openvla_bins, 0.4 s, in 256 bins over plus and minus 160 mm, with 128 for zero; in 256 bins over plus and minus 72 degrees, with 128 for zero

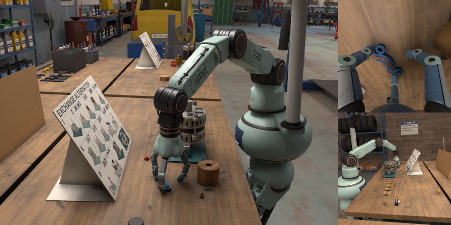R -4 205 1003, -3 95 32, 69 25 -68, 83, tips 0 -57 147, 32 18 147, -46 27 146. Base. Camera 536, 3 -95 -32

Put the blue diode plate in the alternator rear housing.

128 128 128 128 128 128 139 128 128 128 123 125 128 128 128 128 128 128 128
